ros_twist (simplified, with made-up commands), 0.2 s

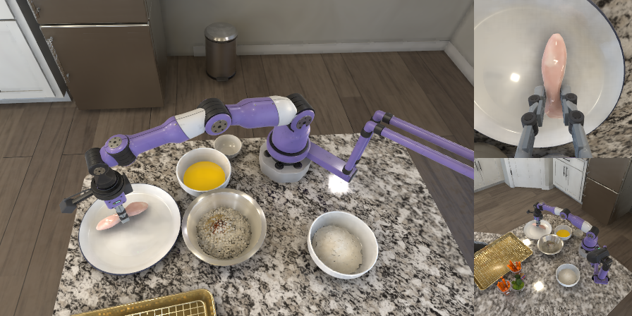R 426 -200 957, 0 0 -100, -28 -96 0, 18. Camera 565 249 1688, -50 -37 -79, -64 77 4

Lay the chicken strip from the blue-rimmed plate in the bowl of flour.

twist: {linear: {x: -0.031, y: 0.019, z: 0.177}, angular: {x: 0.00, y: 0.00, z: 0.00}}
gripper: {position: 0.016}
